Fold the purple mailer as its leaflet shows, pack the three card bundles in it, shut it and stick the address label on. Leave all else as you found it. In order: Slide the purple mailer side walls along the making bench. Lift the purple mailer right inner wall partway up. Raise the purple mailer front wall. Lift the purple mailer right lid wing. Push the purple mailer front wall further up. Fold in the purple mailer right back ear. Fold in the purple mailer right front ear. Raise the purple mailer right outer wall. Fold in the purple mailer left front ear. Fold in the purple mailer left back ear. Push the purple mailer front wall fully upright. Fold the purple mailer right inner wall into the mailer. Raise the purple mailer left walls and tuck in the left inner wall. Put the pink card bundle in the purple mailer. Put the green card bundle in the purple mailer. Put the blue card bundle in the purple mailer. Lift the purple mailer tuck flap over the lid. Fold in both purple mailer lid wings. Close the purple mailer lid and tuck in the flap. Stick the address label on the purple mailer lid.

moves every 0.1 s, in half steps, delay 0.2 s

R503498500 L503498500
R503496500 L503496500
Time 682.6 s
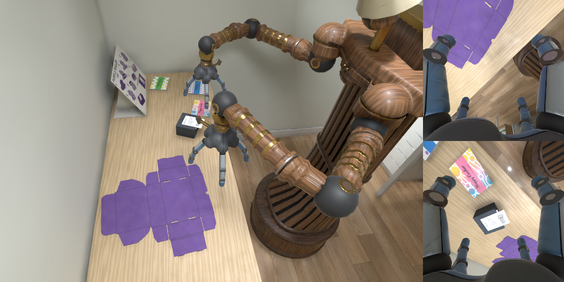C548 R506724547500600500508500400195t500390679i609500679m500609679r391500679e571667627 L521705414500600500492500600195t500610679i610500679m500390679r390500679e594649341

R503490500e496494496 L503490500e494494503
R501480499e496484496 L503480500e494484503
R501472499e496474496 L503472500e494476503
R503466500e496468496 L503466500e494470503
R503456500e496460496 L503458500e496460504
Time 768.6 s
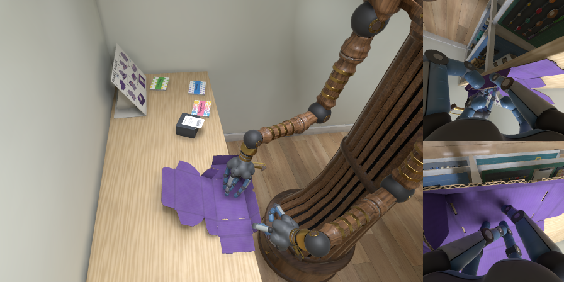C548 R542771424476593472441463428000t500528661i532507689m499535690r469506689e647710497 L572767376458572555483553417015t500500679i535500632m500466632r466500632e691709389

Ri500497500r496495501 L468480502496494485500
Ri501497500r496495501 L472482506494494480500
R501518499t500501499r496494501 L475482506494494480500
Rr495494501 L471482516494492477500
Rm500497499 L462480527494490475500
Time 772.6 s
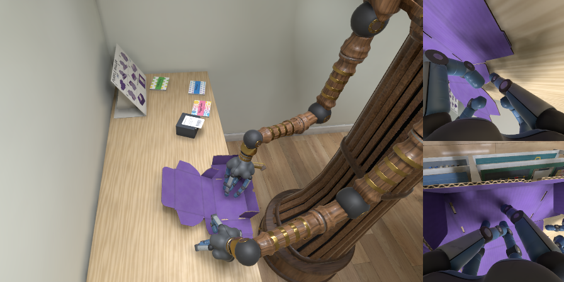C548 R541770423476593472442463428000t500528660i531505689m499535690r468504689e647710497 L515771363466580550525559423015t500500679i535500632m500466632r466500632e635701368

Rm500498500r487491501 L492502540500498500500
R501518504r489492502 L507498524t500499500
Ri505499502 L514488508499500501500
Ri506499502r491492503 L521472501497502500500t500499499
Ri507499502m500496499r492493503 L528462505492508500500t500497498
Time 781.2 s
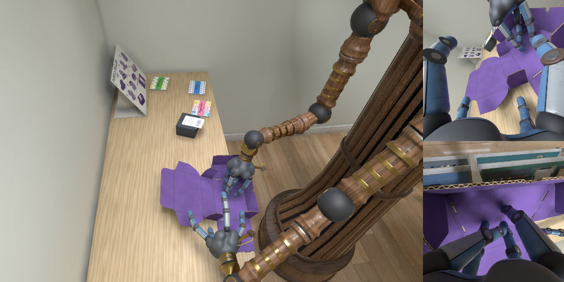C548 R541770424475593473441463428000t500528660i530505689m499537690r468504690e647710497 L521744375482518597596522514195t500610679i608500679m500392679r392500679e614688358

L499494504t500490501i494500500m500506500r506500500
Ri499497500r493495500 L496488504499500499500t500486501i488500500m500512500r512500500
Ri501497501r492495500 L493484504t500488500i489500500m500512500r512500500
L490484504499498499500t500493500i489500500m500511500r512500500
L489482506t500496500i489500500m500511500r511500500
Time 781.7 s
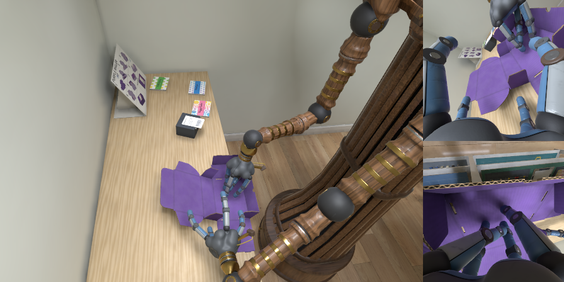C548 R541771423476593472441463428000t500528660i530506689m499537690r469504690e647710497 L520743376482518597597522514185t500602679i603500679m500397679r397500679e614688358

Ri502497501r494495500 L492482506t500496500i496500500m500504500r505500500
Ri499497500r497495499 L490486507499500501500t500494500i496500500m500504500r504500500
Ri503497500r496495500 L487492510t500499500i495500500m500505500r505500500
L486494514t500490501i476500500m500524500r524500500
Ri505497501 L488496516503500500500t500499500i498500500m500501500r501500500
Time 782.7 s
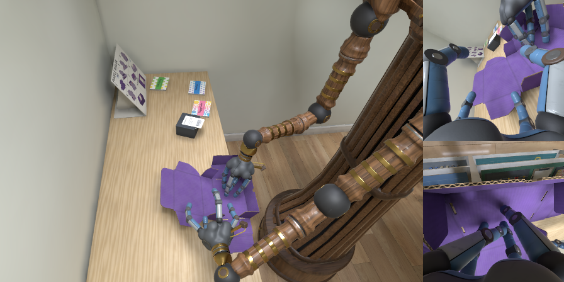C548 R541770424477593471441463428000t500528660i530505689m499537690r466504688e647710497 L513738381482518597597522514146t500585679i581500679m500419679r419500680e610686360

Ri503497501r498495501
Rr500495501 L501500501
hold
Ri504497501r499495501
Rr497495501 L500500514
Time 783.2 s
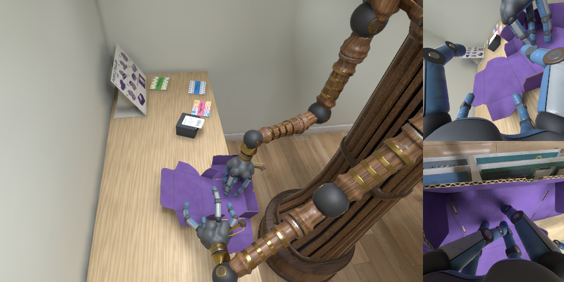C548 R541770424476593472441463428000t500528660i531505689m499537690r468504689e647710497 L513738381482518597597522514155t500587679i587500679m500413679r413500679e610685360

Rr496495501 L498500537
Rr495495501 L498502554
Rr494495501 L499502555
L508506541500498500500
L514506520
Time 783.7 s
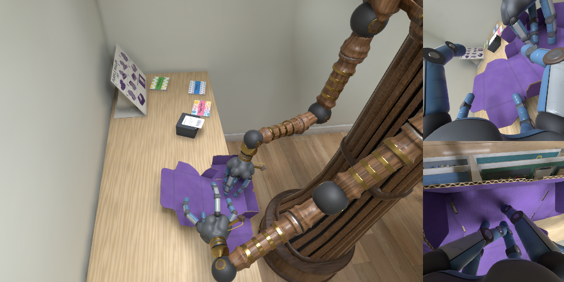C548 R541770424476593472441463428000t500528660i531505689m499537690r469504690e647710497 L512738388482518597597522514155t500587679i587500679m500413679r413500679e611688364

Rr495495501 L518506507
Ri505497502 L520496503
L523492502
L523490502501502501500
Rr495495501 L523490502503504500500r499501500
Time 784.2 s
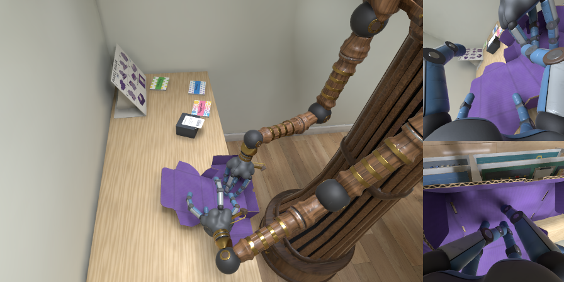C548 R541770424476593472441463428000t500528660i531505689m499537690r468504690e647710497 L516739393481518596596522515155t500587679i587500679m500413679r413499679e618693369

Ri509497502 L521492501503504500500r499502500
Ri508497502r494495501 L521494501503504500500
L524494501504504499500r499503500
Ri509496502 L524494501506506500500
L525496502504506501500
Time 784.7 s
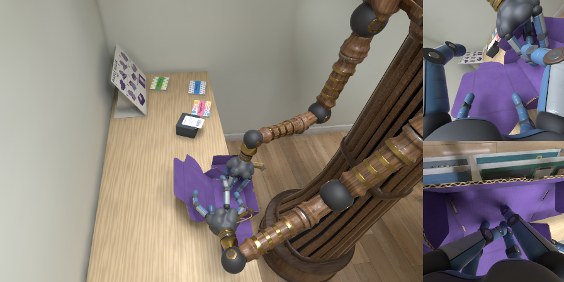C548 R541770424476593472441463428000t500528660i530505690m499537690r469504689e647710497 L521736393484517597597523512155t500587679i587500679m500413679r414499679e622696371

Rr496495501 L531500502503504508500
L540504502502504521500r498502500
L547508503500506528500
Ri508496501 L547512503500506528500r498503500
Ri510496501 L545514505500504528500
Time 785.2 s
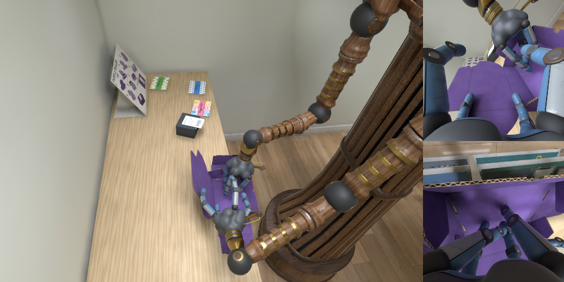C548 R541770424476593472441463428000t500528660i531505690m499537690r469504689e647710497 L529736394486514598595531509155t500587679i587500679m500413679r414500679e628699372

L544518504499504530500
L543520505499504530500r497503499
Ri511496501 L541522506498502528500
Ri512496501 L534522505498500523500
Ri512496500 L520522503500500511500
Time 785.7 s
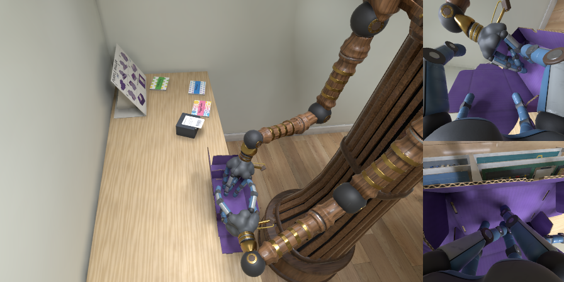C548 R541770424475593472441463428000t500528660i530505690m499537690r469504689e647710497 L541739394487511598582558504155t500587679i587500679m500413679r414500679e639703374

Ri513496500r496495502 L507516501r496503499
Ri515496500r496495502 L503510503501500499500r494504499
Ri515496501 Lr492506499
Ri510497501r493495501 Lr491507499
hold
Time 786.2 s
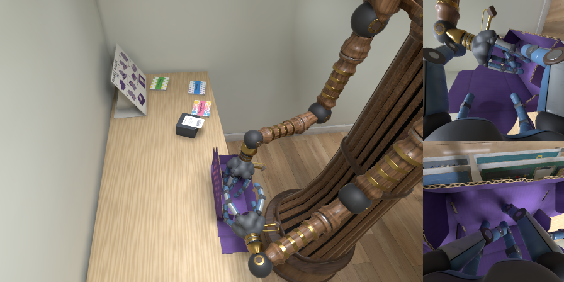C548 R541770424475593472441463428000t500528660i535505688m499537690r470504690e647710497 L546743395485511598573568503155t500587679i587500679m500413679r417497679e643705374

R504510499i508497503 Lr490508498
R504498499i507497503 Lr489508498
R507480498i506497503r491494502 L499506501503502491500r489508498
R511460500500500500500 L494504503504500487500r488508497
R527448501499500504500i494501500r495503501 L493504504504500487500r486509497
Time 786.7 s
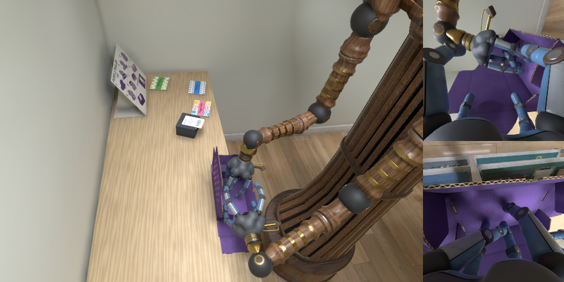C548 R541770424476593472441464428000t500528660i539504689m499537690r470502690e647710497 L546743395485511598573568503155t500587679i587500679m500413679r417498680e644705374

R552448501496500507500i490503499r498505500 Lr484509497
R571452499495502511500i493503499 Lr482509496
R579458496495502514500i494502499r501502500 Lr481509496
R583468492493502516500r504501499 Lr480509496
R588478490493502518500i498500500e623482505 Lr480509496
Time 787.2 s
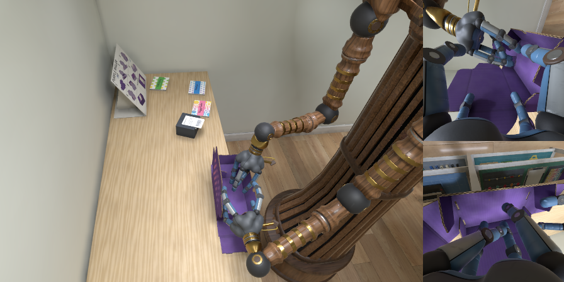C548 R551758423471591470443459429000t500528660i535505690m499537690r464503691e660710497 L545742395486512598576565503155t500587679i587500679m500413679r419499680e642705374

R586494486492502520500m500497500r503500499e626474511 Lr479509495
R580512483490502521500e614470524 Lr478509495
R570530479492502523500m500495499e594470535 Lr478509495
R553550479492502523500m500496499e568476533 Lr477509494
R529554481492502517500
